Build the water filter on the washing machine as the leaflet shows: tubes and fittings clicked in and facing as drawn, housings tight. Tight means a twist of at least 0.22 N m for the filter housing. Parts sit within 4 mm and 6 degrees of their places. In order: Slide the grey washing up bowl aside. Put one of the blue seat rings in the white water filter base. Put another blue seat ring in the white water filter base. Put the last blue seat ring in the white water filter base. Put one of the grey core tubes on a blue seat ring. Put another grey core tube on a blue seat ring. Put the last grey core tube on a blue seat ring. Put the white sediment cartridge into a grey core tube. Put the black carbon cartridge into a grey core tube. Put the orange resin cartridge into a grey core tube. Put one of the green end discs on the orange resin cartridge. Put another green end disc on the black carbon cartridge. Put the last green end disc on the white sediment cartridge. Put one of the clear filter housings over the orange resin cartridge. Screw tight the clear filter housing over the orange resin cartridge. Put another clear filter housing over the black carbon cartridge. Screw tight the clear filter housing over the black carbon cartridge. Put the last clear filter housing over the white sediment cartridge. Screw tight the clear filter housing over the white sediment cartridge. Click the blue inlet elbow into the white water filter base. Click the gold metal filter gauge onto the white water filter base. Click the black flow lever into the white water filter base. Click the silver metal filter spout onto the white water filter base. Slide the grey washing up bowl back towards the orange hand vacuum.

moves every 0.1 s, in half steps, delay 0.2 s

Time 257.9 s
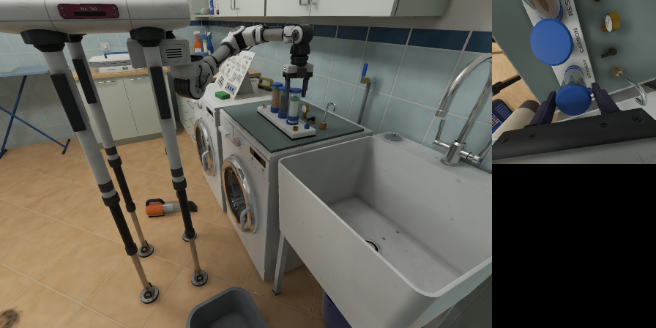C532 R552575500500600500597500525054e492524568

R500500500500504500490
R500500500500522500490
R500500500500546500500
R500500500500576500500
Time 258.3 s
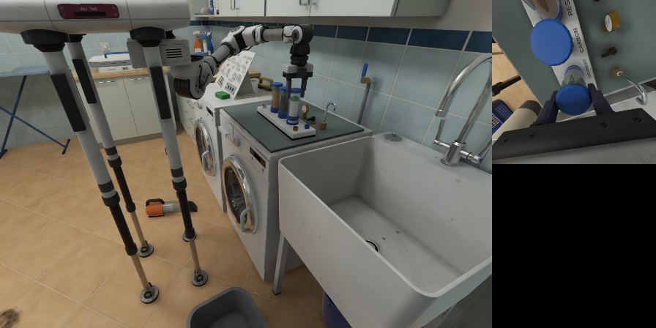C532 R552575500500600500598500522053e493525568

R500500500500598500500e514536507
R500500500500606500500
R502500501500608500500e513534505
R502500501500610500500
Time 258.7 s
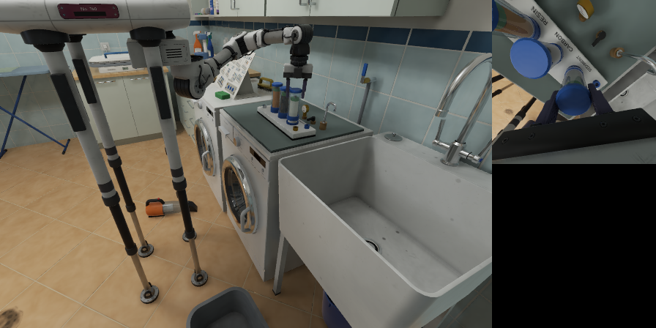C532 R552575500500600500592500462053e496533569

R502500501499608502500e501508503
R503500499499608502500e500500500
R503500499499608502500e497496501
R503500499499608502500e497496501
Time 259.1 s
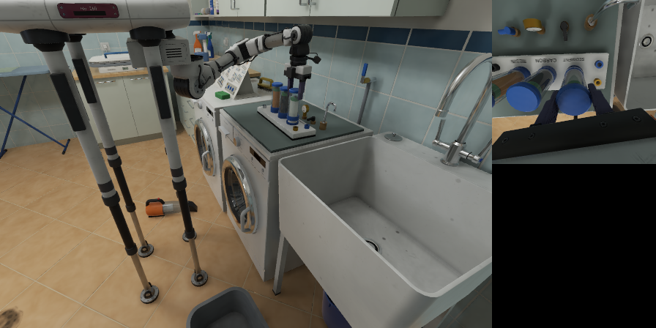C532 R552575500501600500535500406053e497536570

R503500499500608500500e504510500
R503500499500610500500e503500497
R503500497500610500500e500498500
R501502496500608500500e501496498
